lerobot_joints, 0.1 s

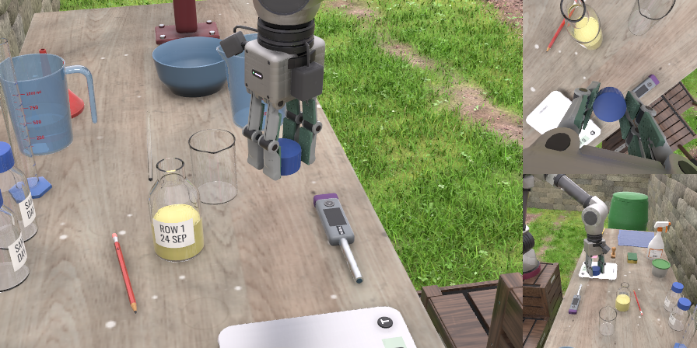R joints 104 13 108 -3 56 -134, 63 -536 170, -5 -4 -100, -52 85 0, 44. Camera 826 -664 608, -85 11 -52, 15 99 -3
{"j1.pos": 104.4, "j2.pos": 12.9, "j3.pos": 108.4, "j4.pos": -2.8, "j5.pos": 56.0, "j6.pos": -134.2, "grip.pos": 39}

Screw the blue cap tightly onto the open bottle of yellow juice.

{"j1.pos": 104.0, "j2.pos": 15.0, "j3.pos": 100.5, "j4.pos": -4.3, "j5.pos": 59.1, "j6.pos": -142.3, "grip.pos": 23}
